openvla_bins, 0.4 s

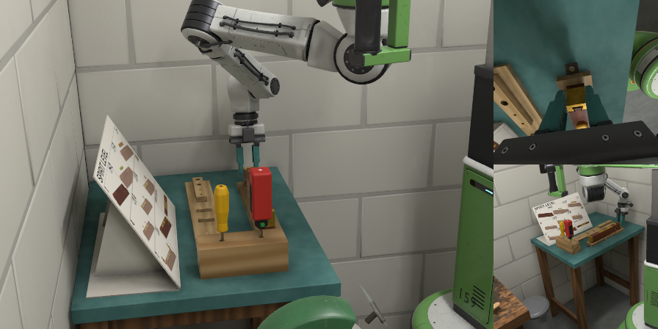R 5 10 1930, 6 99 15, 99 -7 12, 32. Base. Camera 1549, -3 -94 -35

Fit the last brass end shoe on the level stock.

128 128 128 128 128 128 118 128 128 128
